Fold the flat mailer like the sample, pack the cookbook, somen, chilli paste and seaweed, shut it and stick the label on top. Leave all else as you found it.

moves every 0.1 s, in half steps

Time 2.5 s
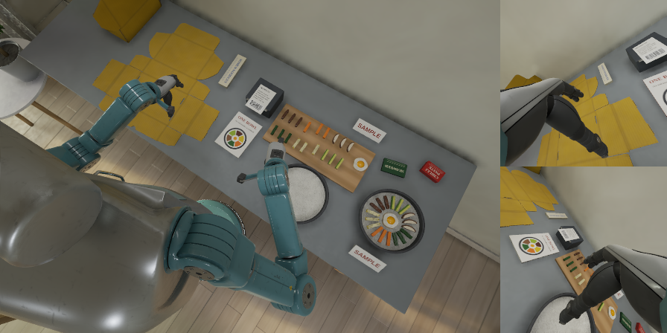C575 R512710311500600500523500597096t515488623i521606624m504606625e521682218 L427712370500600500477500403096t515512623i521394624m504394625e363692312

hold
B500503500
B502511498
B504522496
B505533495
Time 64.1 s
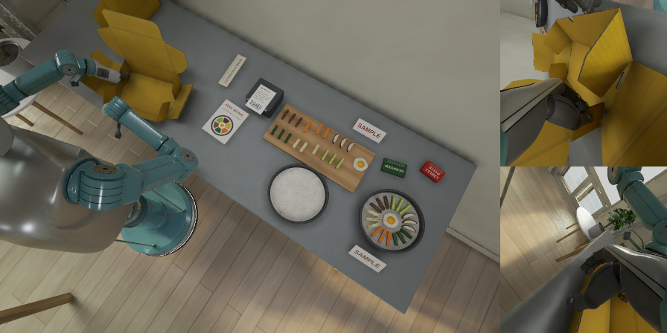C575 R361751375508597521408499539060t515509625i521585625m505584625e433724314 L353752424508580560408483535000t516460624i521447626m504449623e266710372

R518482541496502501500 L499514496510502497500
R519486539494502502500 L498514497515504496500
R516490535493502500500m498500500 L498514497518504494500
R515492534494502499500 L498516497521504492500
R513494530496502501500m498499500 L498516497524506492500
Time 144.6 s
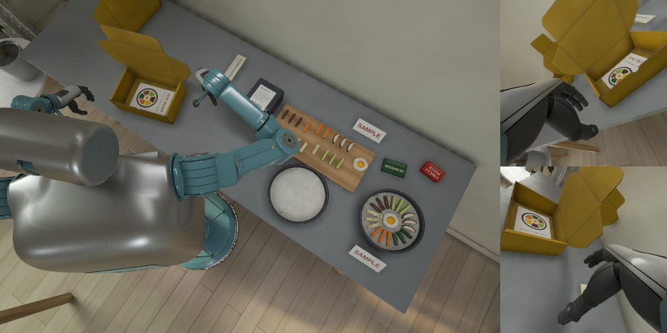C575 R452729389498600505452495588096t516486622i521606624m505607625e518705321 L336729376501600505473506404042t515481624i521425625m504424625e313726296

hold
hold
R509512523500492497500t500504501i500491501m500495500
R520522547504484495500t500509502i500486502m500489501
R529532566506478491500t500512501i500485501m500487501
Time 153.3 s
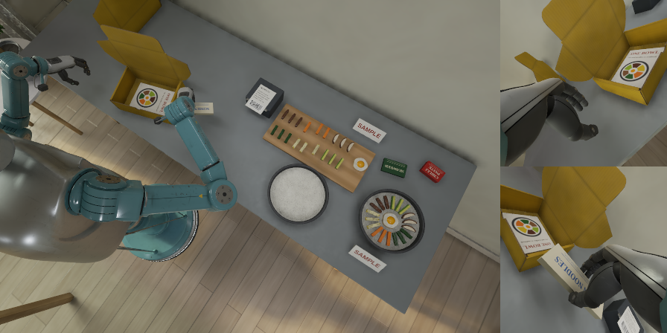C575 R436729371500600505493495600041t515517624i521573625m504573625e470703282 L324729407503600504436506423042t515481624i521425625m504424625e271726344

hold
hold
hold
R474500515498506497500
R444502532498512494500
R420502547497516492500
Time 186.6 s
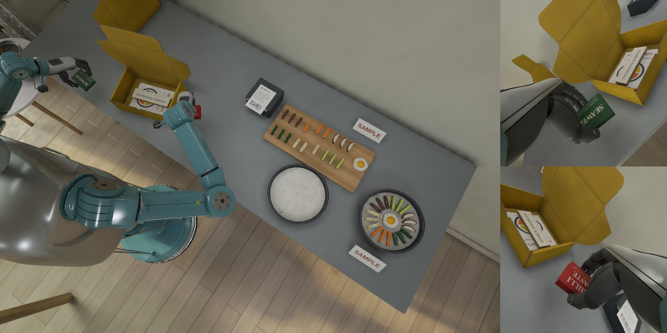C575 R436729367500600505496495600046t516514624i521574625m504575625e469701277 L325729405503600504434505425051t515487625i521421626m504421625e254715349

R449500538498512501500
R428502554497518500500
R420502560497520500500
R416502562497522500500
R414502562497522500500
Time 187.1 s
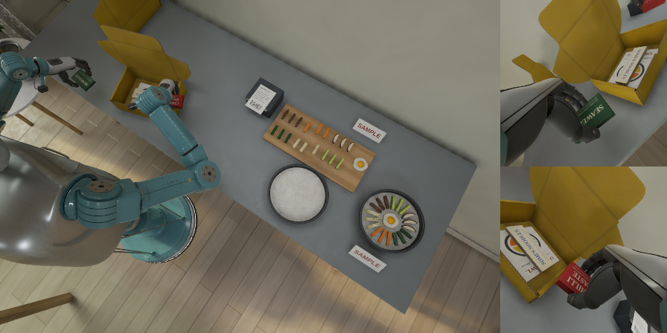C575 R417730381500600502513498599046t516514624i521574625m505575625e455710299 L325729406503600504434505425051t515487625i521421626m504421625e254715349

R414502562497522500500
R415504563498520501500
R420516560498520501500
R431532551498518501500
R457554532500510500500
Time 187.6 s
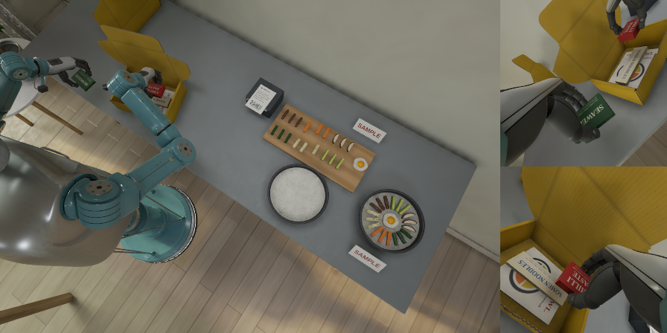C575 R396735396500600500530500595046t516514624i521574625m505575625e433713318 L325729406503600504434505425051t515487625i521421626m504421625e254715349

R484570512500504500500e486516491
R499570498
R502558499
R500548500
R500544500
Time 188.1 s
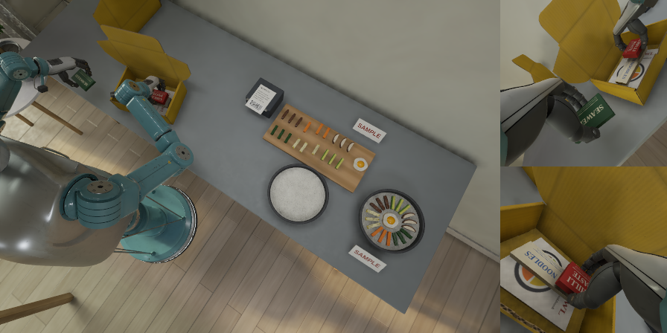C575 R395751397500600500531500595046t516514624i521574625m505575625e431717315 L325729406503600504434505425051t515487625i521421626m504421625e254715349

R502532499
R502520499
hold
hold
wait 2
R500500500t501505500i500497500m499498500
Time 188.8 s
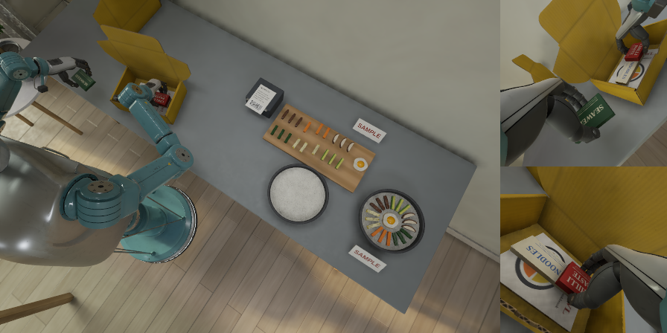C575 R395754396500600500531500595046t516514624i521574625m504575625e430718314 L325729406503600504434505425051t515487625i521421626m504421625e254715349

Rt500502500i500499500m500499500
Rt500499500i500501500m500501500
Rt500499500i500501500
Rt500498500i500502500m500502500
Rt500498500i500502500m500503500
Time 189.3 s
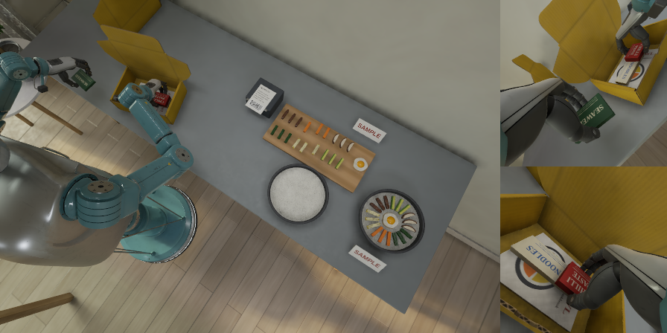C575 R395755396500600500531500595050t516512624i521576625m504576625e430718314 L325729406503600504434505425051t515487625i521421626m504421625e254715349

Rt500495500i500507500m500507500
Ri500508500m500508500
Rt500498500
hold
R500498500
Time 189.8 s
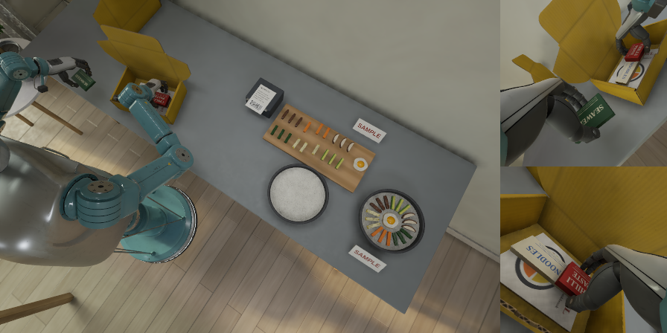C575 R395754396500600500531500595062t516508624i521584625m504585625e430718314 L325729406503600504434505425051t515487625i521421626m504421625e254715349

R500492500
R500482500t499501500
R500468500
R500454500
R500442500
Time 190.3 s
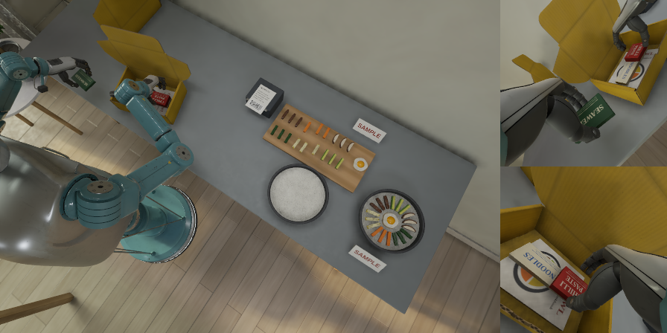C575 R395747396500600500531500595061t515509624i521585625m504585625e431717315 L325729406503600504434505425051t515487625i521421626m504421625e254715349

R500432500 L504500499
R500428500e508474524 L529500499500492500500
R506432495500498500500e521468522 L559502499498486501500
R534448475502492499500e548476494 L585502497497480502500
R561468455502484499500 L598502495497476502500
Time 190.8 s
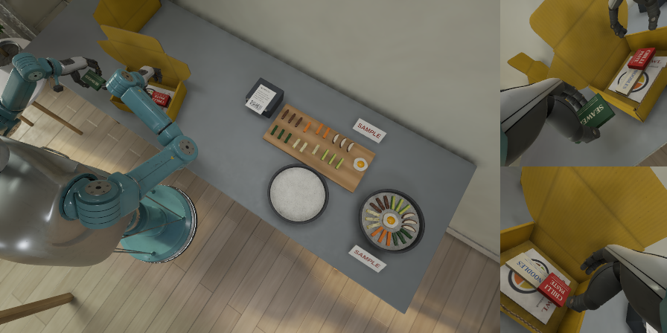C575 R400730393500600501527499596061t515509624i521585625m504585625e436710319 L338730405502600503443503418051t515487625i521421626m504421625e265718354

R578486440503480500500 L604502493498474501500
R581496438503480500500 L602502494498476501500
R584500438502480499500 L604502495498476501500
R584500438502480499500 L601504495498476501500e600488521
R582500436503480500500 L594520495498478501500e572474526
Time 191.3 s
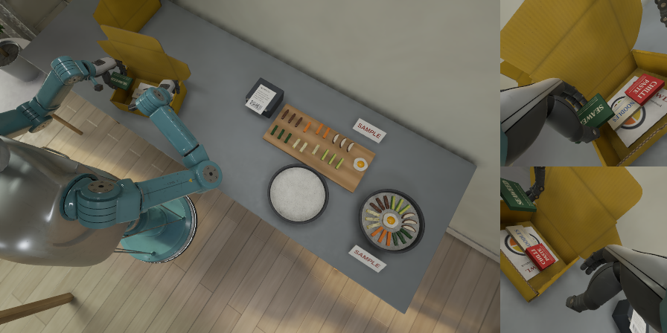C575 R421729377500600504509496600061t515509624i521585625m504585625e457709298 L365731404500600501462501407051t515487625i521421626m504421625e293719360

R581500438501480502500 L578540497498480501500e546470528
R576500444500480500500 L546560498e514484515
R564502452502484499500 L516572498499496498500e492506496
R539500471502490499500 L500570500e484516485
R514500489 L497558500
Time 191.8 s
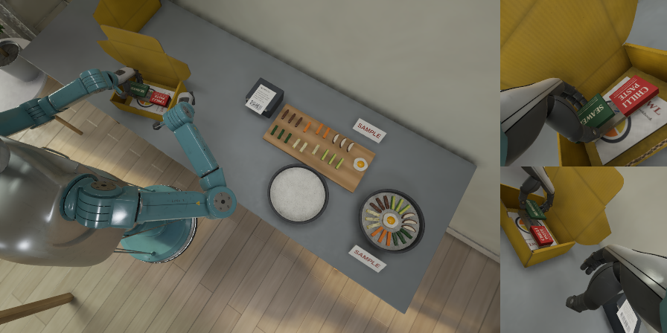C575 R437729366500600505495495600061t515509624i521585625m504585625e470699276 L374747404500600500469500405051t515487625i521421626m504421625e298717362

L498548501
L498542501
L500530500
L499520498
L500510500
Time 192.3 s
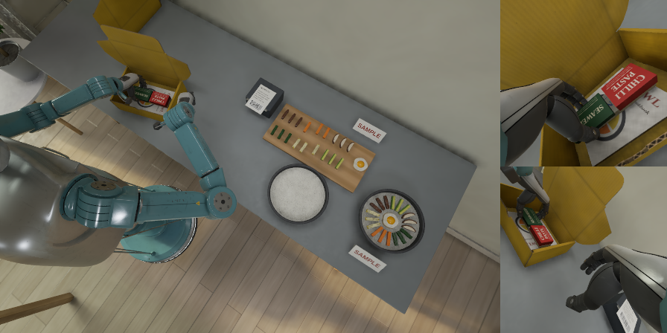C575 R437729366500600505495495600061t515509624i521585625m504585625e470699276 L373755404500600500469500405051t515487625i521421626m504421625e296719359

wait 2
R500500500 Lt500495499i499504499m501501500
Lt500498500i500501500m500501500
Lt500501500i500499500m500499500
Lt500501500i500498500m500498500
Lt500502500i500498500m500497500
Lt500502500i500497500m500497500
Lt500505500i500493500m500494500
hold
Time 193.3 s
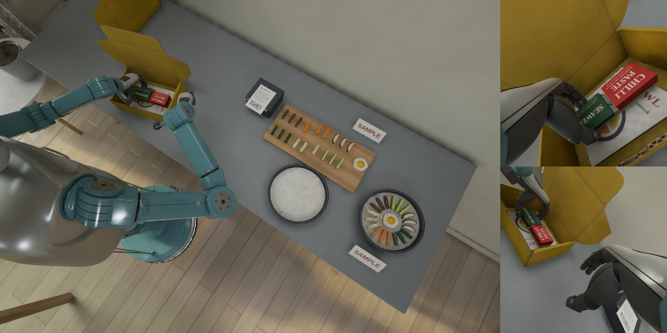C575 R437729366500600505495495600061t515509624i521585625m504585625e470699276 L373755404500600500469500405062t515492625i521415626m504415625e296719359

Lm500496500
hold
L500498500
L500492500
L500482500
L500466500
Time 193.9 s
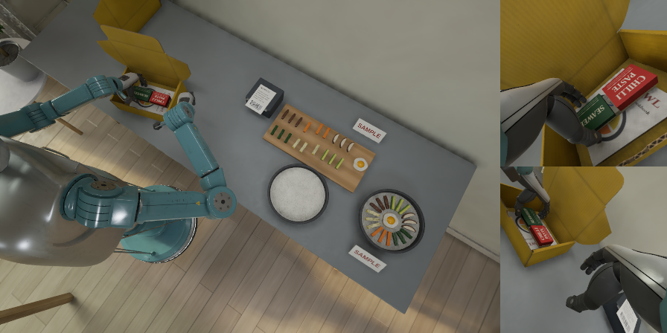C575 R437729366500600505495495600061t515509624i521585625m504585625e470699276 L373754404500600500469500405066t515494625i521413625m504413625e297719359

L500452500
L500436500
L500426500
L493418500
L480420500500504500500e494472529
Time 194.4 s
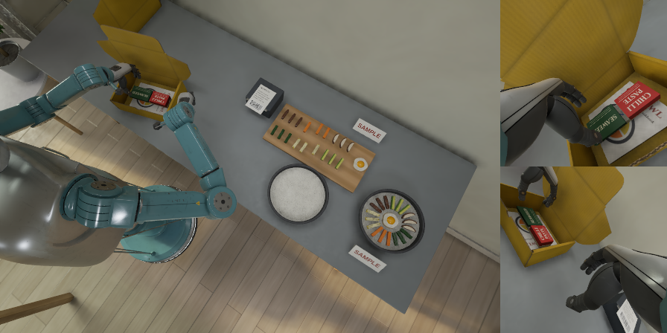C575 R437729366500600505495495600061t515509624i521585625m504585625e470699276 L373737404500600500469500405066t515494625i521413625m504413625e299715363

L450446503502512499500
L421476504503520500500
L405496503502524499500
L405498503502524499500
L405500503502524499500
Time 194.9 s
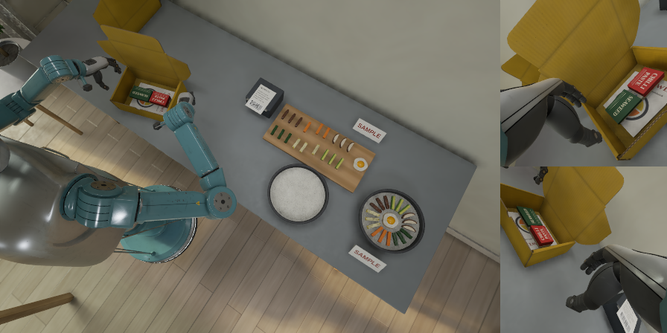C575 R437729366500600505495495600061t515509624i521585625m504585625e470699276 L354729404502600502454503411066t515494625i521413625m504413625e278713364

L405500503502524499500
L404502504502524499500
L408500503502522499500
L422500503502518499500
L441500501502514499500
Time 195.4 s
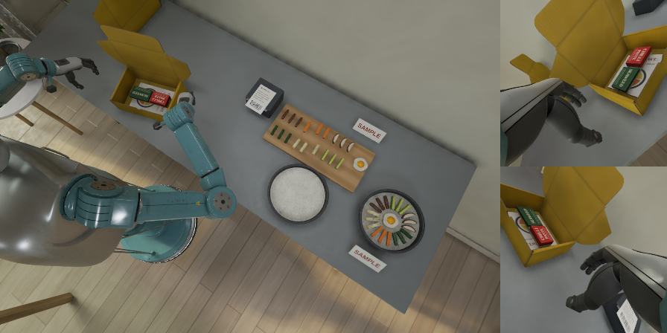C575 R437729366500600505495495600061t515509624i521585625m504585625e470699276 L330729405503600504437505423066t515494625i521413625m504413625e250706356

L468500501
hold
L500502500498500501500
hold
hold
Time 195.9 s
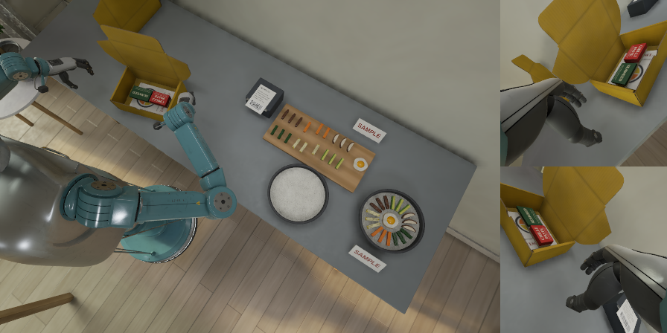C575 R437729366500600505495495600061t515509624i521585625m504585625e470699276 L326729405504600504434505425066t515494625i521413625m504413625e246704354

R482482509503504500500t500495500i500505500m500505500 L508502497503510500500t501495500i500505500m500506500
R464464519507510500500t500489500i500511500m500511500 L516502495504522499500t501489500i500511500m500511500
R450450527512514499500t500484500i500515500m500515500 L521504495507532500500t500489500i500512500m500512500
R444444532512514499500t501484499i500513500m500516500 L524506492509536498500t500490500i500511500m500511500
R441440531512514499500i500508499 L527506490509538498500t500496500i500505500m500505500
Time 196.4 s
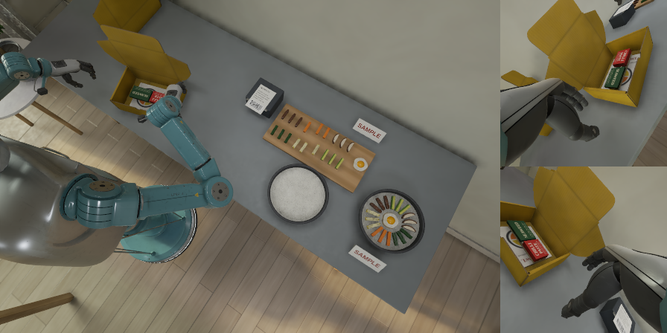C575 R428720371501599512504488599093t515492624i521601625m504601626e466703286 L330730404505600508420508440043t515483625i521425626m504426625e246704355

R439440532513514498500i500505499 L527504490507538500500t500497500i500503500m500503500
R439440532513516498500 L526504491506538498500t500496500
R439438532513516498500m500501500 L526506491506538498500t500497499i500503499m500502499
R439440532512516499500t500499500 L527504490509538498500t500498500i500501500m500501500
R441440534512514499500 L527506490509538498500
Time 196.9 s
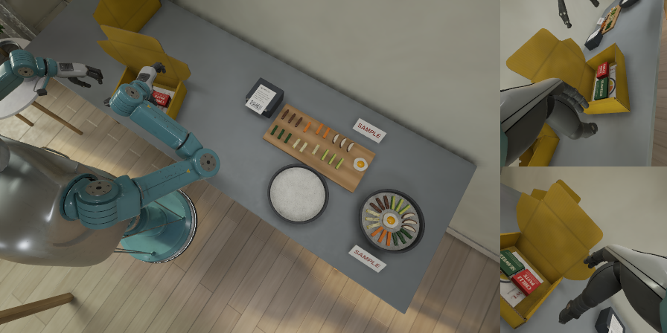C575 R412704380505597523517477596096t516488623i521606624m504606626e454704309 L337731401509599512405512472034t515478624i521430625m504429625e249703357

R441442534513514498500e448472584 L526504491508536497500
R441444538513514498500e446466578 L526506491506536498500
R448450551512514499500 L526506491507538500500
R458458564509512498500 L526506491507538500500
R469474575 L522508493509538498500
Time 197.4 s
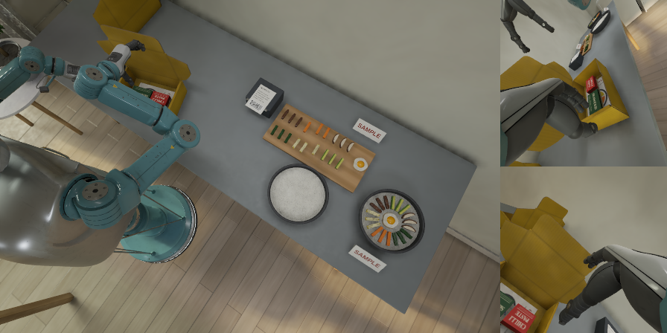C575 R398690392510594531529467590096t515487623i521606624m504606626e439696329 L345733399515598515401514506034t515478625i521429626m504429625e254704361

R480486584e483452535 L520514493509536498500
R489494590e503438528 L520530493507530500500
R497498590503500500500e495446524 L521548492504524499500
R498500581 L514564495
R497502567 L504570499
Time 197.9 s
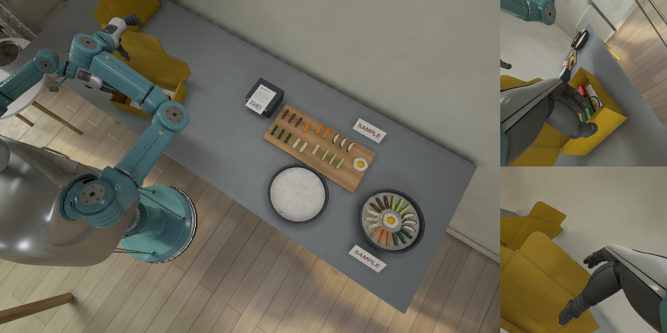C575 R394688415511594532530466589096t515488623i521606624m504606626e434683337 L350742397519597516406514530034t515478625i521429626m504429625e260707362

R499502538 L500548500
hold
hold
R502502499
hold
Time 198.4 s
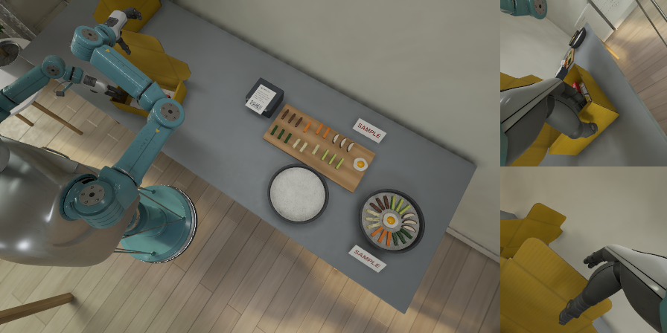C575 R394688419510594533529466589096t515488623i521606624m504606626e432683338 L350748397519597516406514530034t515478625i521429626m504429625e260710360

hold
R508528521504500499500 Lt500496500i500503500m500503500
R514554542508500497500 Lt500494500i500505500m500505500
R513564538509500496500 Lt500494500i500506500m500505500
R507554522512498496500 Lt500494500i500506500m500505500
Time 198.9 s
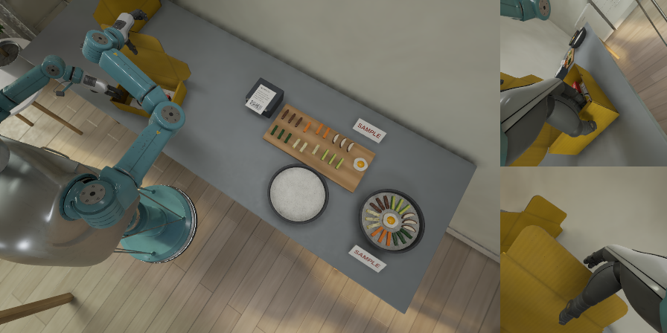C575 R396697426512592536529462588096t515488623i521606624m504606626e432687337 L350748398519597516406514530025t515473625i521434626m504433625e260709360

R503538510512500496500 Lt500495500i500506500m500505500
R502524506512500496500 Lt500495500i500506500m500505500
R501516504510500497500 Lt500495500i500506500m500505500
R501512502510500497500 Lt500495500i500506500m500505500
R498504494512500496500e511508492 Lt500495500i500506500m500505500
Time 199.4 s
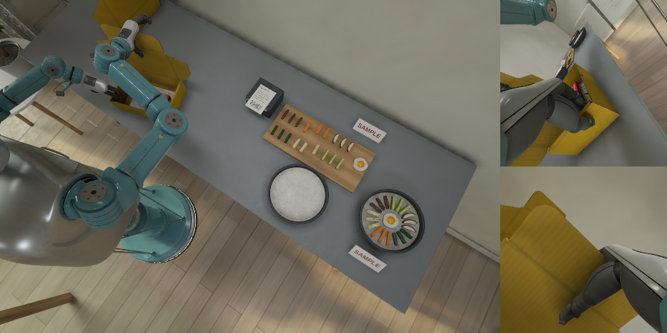C575 R397703428515588546527452583096t515488623i521606624m504606626e432693334 L350748397519597516406514530009t516466625i521442626m504441626e260709360

R495500486516500495500 Li500501500m500506500
R495498479520500493500 Lt500495498i500504498m500502499
R492500476524500492500 Lt501487495i499509496m500503497
R493500480528500491500 Lt502480492i499514494m500506496
R496502488532500489500 Lt502479491i499515494m500507496
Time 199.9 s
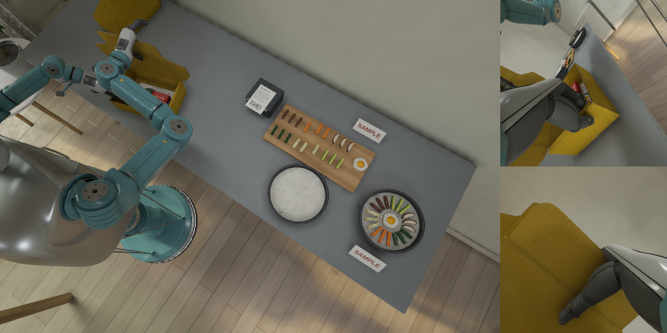C575 R395702424520576562524435572096t515488623i521606624m504606626e436698330 L350748397519597516406514530005t515463624i521444625m504443625e260710360

R499504496532500489500 Lt502480492
R500506500532500489500
R500510497533500488500t500502501e501520484
R498516491533502488500t500504501e501522484
R497522490532502489500t500505502
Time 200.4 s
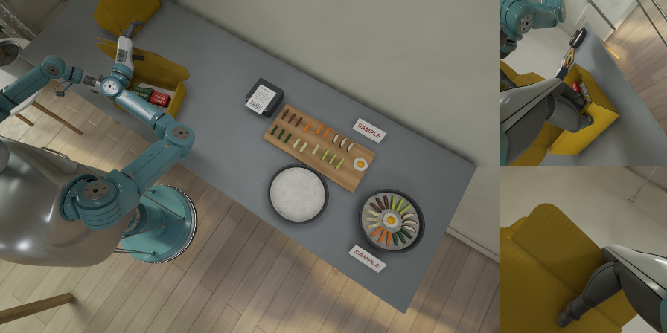C575 R395700422526554580517416551096t515486622i521606624m504606626e436703326 L350748397519597516406514530005t515463624i521445625m504443625e260710360

R496528488530500490500
R494536482524500489500
R493544478518500491500t500499500
R495546479515500494500
R496546485514502495500
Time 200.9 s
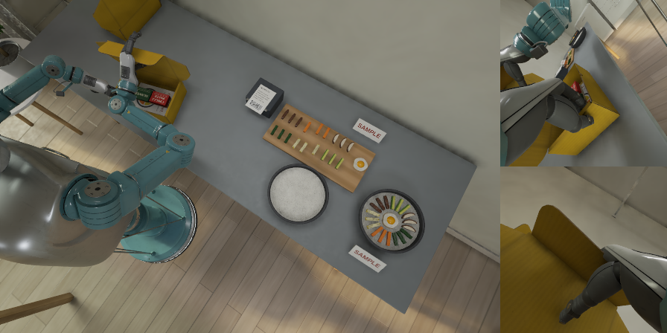C575 R393707417528536589511407535096t515488623i521606624m504606626e435709321 L350748397519597516406514530005t515463624i521445625m504443625e260710360

R499546496509502496500
R501540502
R502504503492502503500e502494503
R502464503480502507500
R504442509472502509500
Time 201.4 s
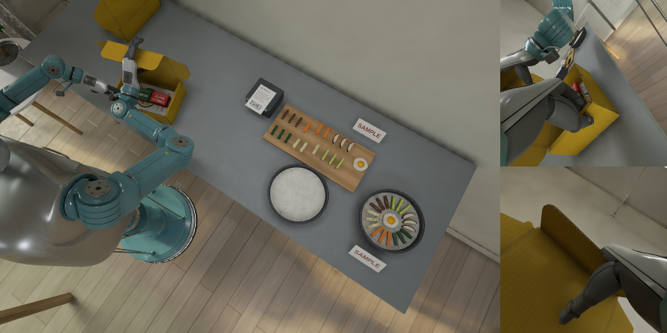C575 R393710416528539587513408537096t515488623i521606624m504606626e435710320 L350748397519597516406514530005t515463624i521445625m504443625e260710360

R505446514470500510500
R504466512480498507500
hold
hold
R502500499500502500500
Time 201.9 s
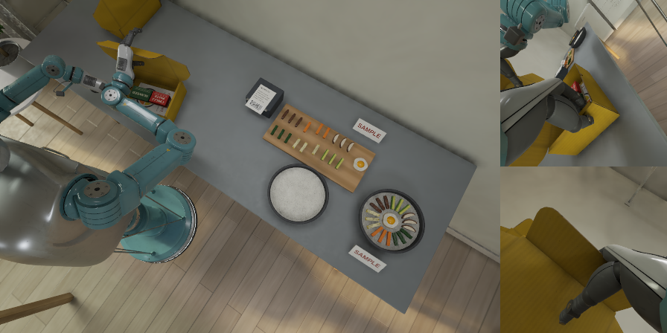C575 R394703418526553581516415550096t515488623i521606624m504606626e436706323 L350748397519597516406514530005t515463624i521445625m504443625e260710360

hold
R500500500500500500500
R500498490t500507501i500495501m500495500 Lt501490497i499507498m500503499
R501494472t500513501i500489501m500489500e516500491 Lt500501500i500501500m500501500
R517492450t500513501i500488501m500489500e534500475 L500496500i500499500m500499500
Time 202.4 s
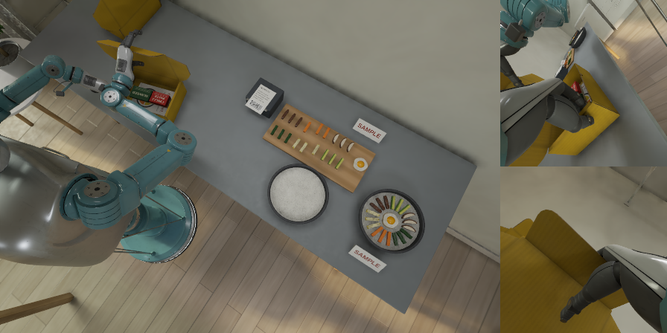C575 R394703415526553581517415550092t515493624i521599626m504601626e438707322 L350748397519597516406514530006t515464624i521444626m504443625e260710360

R542490432t500510501i500489500m500489500e555502454 L500494500t500501500i500499500m500498500
R562494432i500489500m500488500e566498444 L498474501498500501500t500501499i500498499m500498499
R567498450i500489500m500488500e564492445 L495444506496496501500t500502500i500498500m500497500
R562502469498498504500t500502498i500489500m500488500e554488452 L492438513490490500500t500508500i500490499m500492500
R547504480496494511500t500507499i500489500m500488500e543486458 L490458517480480497500t500510500i500489499m500491500
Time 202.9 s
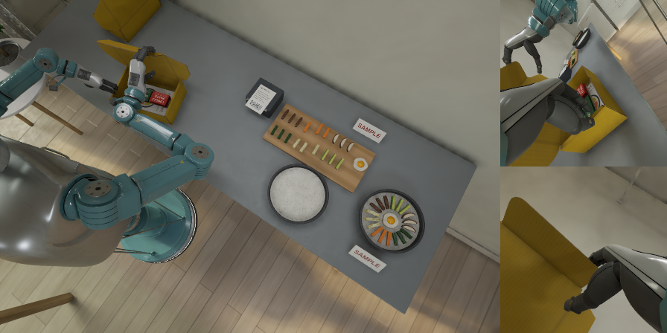C575 R408702402525554581517416551063t515504625i521581626m504582626e453705309 L349739399519597513405515526015t515468624i521439626m504438625e260706363

R536504485493492518500t500509500i500488500m500488500e537486463 L487478520475474496500i500491500
R532506486491492522500t500510500i500501500m500494500e534484465 L485484524473472497500t500504500
R530508487489492523500t500511500m500495500e534482465 L483486525473472497500
R530508487491490522500t500510500e533480463 L483486525473472497500
R528508487492490523500t500500499i500494499e533480461 L483488525473472497500
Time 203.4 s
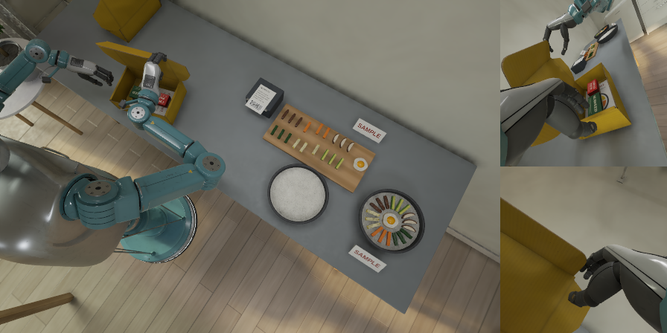C575 R416704398508563577527424559041t515519625i521579626m504570626e462701300 L345734404521598494402521498031t515476624i521430626m504431625e258705363

R528508487492490523500t500505499i499487499m500496499 L483488525473472497500
R529508489491490522500t500502500i500498500m500499500 L483488525473472497500
R530508487491490522500t500504500i500497500 L483488525473472497500
R530510487491490522500i500498500 L483488525473472497500
R530510487491490522500t501509499i500491499m500497499 L482488523475474496500
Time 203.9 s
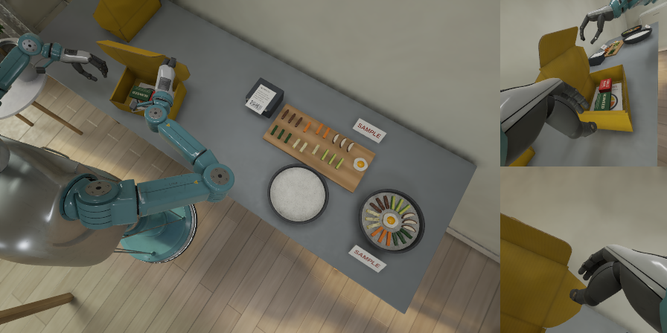C575 R423706394488568572536435567032t515523624i521570625m504569626e470695289 L341731410527593476407519468031t515476624i521430626m504431625e258703364

R529510489491490522500t500501500i500499500m500500499 L482488523476474498500
R529508489491490522500m500501500 L483488525474472499500
R530510487491490522500t499497501 L483488525473472497500
R530510487492490523500 L483488525473472497500
R529510489492490523500 L486488525473472497500
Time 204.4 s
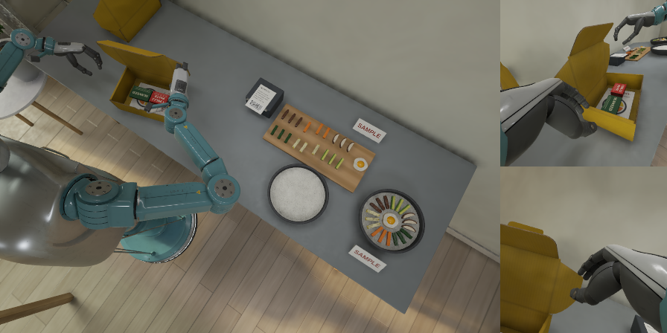C575 R430709391468569564541449576030t515524625i521569625m504569625e475688280 L337727415537585463419510443031t515476624i521430626m504431625e256702364

R528510491489490523500 L489488526473472497500
R527510493491490522500 L489490526476472495500
R526510495491490522500 L489490526481472491500
R526510498491490522500 L491490524486470488500
R524510502491490522500 L491490524488468484500
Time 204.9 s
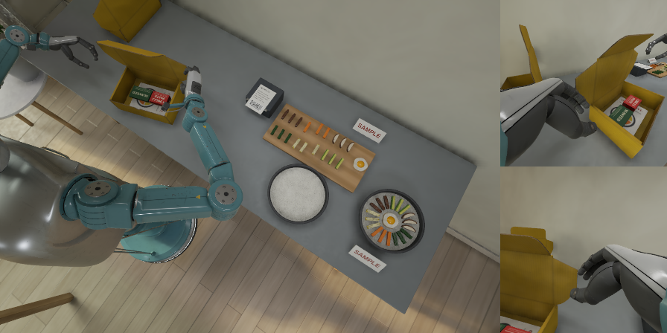C575 R436711389448566555542464583030t515524625i521569625m504569625e477681275 L334724422553574459437502423031t515476624i521430626m504431625e255701364

R525510507492496523500 L492490526491466482500e479504481
R524510512492502523500 L493490525492466483500
R522510516492506523500 L496490525494468482500
R521512522495508524500 L499490526493468480500
R519512526495508524500 L500492527493466480500
